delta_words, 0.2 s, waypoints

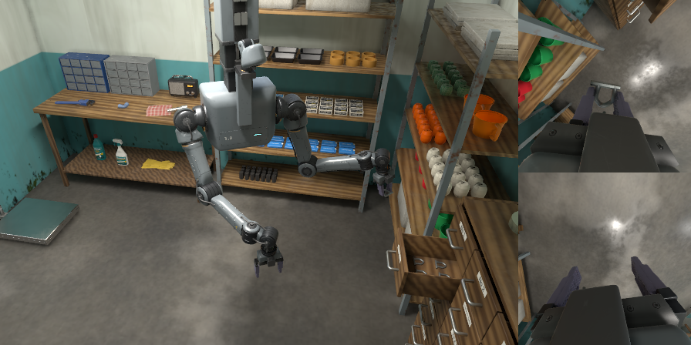R 41 1338 1184, 0 100 0, -96 0 -27, 94. L 634 1179 1565, 26 97 2, -87 24 -42, 38. Base. Camera 1382, 0 56 83, 100 0 0

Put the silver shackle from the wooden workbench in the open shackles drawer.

R right 0 tipaway 0 L right 0 tipaway 0 close 38 B545528462
